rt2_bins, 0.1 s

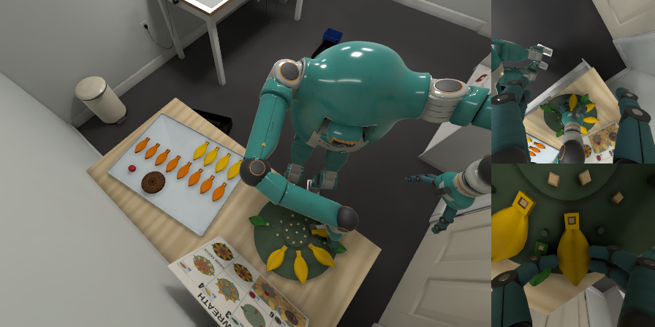R 444 33 794, -1 5 -100, -95 -31 0, 40, tips 0 -28 129, 12 28 130, -12 29 130. L 358 223 1059, 0 1 -100, 93 36 0, 126, tips 0 75 145, 12 -74 147, -12 -74 147. Base. Camera 640 -198 1711, -40 -14 -90, -24 97 -5

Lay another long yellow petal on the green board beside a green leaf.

0 128 128 128 128 128 128 170 128 126 127 128 131 128 128 130 128 128 128 128 128 128 128 0 128 128 128 128 128 128 128 128 128 128 128 128
